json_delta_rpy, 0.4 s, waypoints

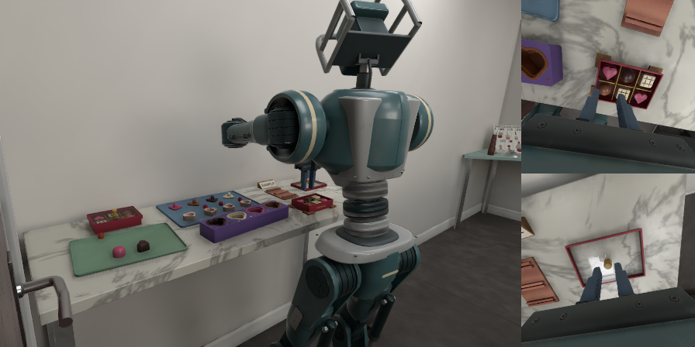R 567 -286 936, 0 0 -100, 14 -99 0, 24. L 325 -78 974, 1 0 -100, 14 -99 0, 31. Base. Camera -606 690 1331, 83 -50 -25, -51 -86 3

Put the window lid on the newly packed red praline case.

{"right": {"position": {"x": 0.0, "y": 0.1, "z": 0.3}}, "left": {"position": {"x": 33.8, "y": 145.6, "z": 16.1}, "rotation": {"roll": 0.1, "pitch": 0.1, "yaw": 0.1}}, "base": {"forward": -0.1, "left": 0.1, "turn_left": 0.0}}
